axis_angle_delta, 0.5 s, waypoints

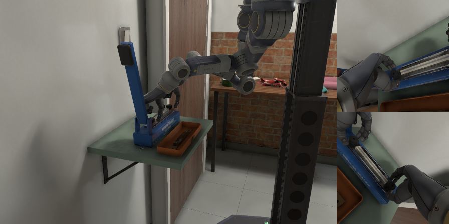R 439 -87 88, 0 0 -100, 100 10 0, 38, tips 15 20 124, 23 73 125, 6 73 125, -10 40 66, -21 39 60. L 488 101 89, 0 0 -100, -100 4 0, 39, tips 15 -20 124, 24 -74 126, 6 -74 125, -10 -40 66, -21 -39 60. Base. Camera 275 1174 477, 13 -94 -31, -99 -13 -1

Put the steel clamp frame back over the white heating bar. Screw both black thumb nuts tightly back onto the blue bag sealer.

right position: 0.0 0.0 0.0; rotation: 0.07 0.10 -0.99 1.0; gripper: 0.7; thumb: 0.2 1.8 -0.3; index: -0.1 -1.6 -0.2; middle: 0.0 -1.6 -0.2; ring: 0.0 0.0 0.0; little: -0.1 0.0 -0.1
left position: 0.0 0.0 0.0; rotation: 0.08 0.10 -0.99 1.1; gripper: 0.7; thumb: 0.1 -1.9 -0.4; index: -0.2 1.7 -0.2; middle: 0.0 1.5 -0.3; ring: 0.0 0.0 0.0; little: 0.0 -0.1 -0.1
base: 0.0 0.0 0.0
